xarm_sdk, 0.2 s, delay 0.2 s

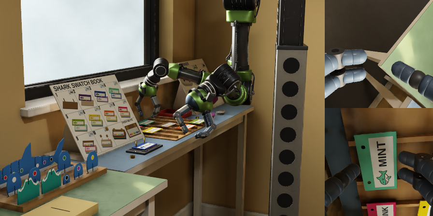R 518 -140 817, 0 0 -100, -97 25 0, 47, tips 0 -32 145, 12 32 147, -12 32 147. L 198 641 908, 14 50 -85, 87 35 34, 27, tips 0 23 129, 12 -22 131, -12 -22 131. Base. Camera -15 2164 1270, 19 -97 -18, -98 -20 0
right.set_servo_cartesian([517.9, -139.9, 817.3, 179.8, 0.0, -104.3])
right.set_gripper_position(317)
right.move_thumb(0.0, -32.5, 145.1)
right.move_index(11.5, 31.6, 146.6)
right.move_middle(-11.5, 31.6, 146.6)
left.set_servo_cartesian([197.8, 640.7, 907.9, 158.0, -23.1, 120.6])
left.set_gripper_position(183)
left.move_thumb(0.0, 22.7, 129.5)
left.move_index(11.5, -21.6, 130.7)
left.move_middle(-11.5, -21.6, 130.7)
base.move(0.0, 0.0, 0.0)

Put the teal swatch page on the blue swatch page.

right.set_servo_cartesian([522.1, -128.1, 793.5, 179.9, 0.0, -104.3])
right.move_thumb(0.0, -32.3, 145.1)
right.move_index(11.5, 32.1, 146.5)
right.move_middle(-11.5, 32.1, 146.5)
left.set_servo_cartesian([197.7, 640.7, 907.9, 157.9, -23.0, 120.7])
left.set_gripper_position(189)
left.move_thumb(0.0, 22.8, 129.6)
left.move_index(11.5, -21.7, 130.6)
left.move_middle(-11.5, -21.7, 130.6)
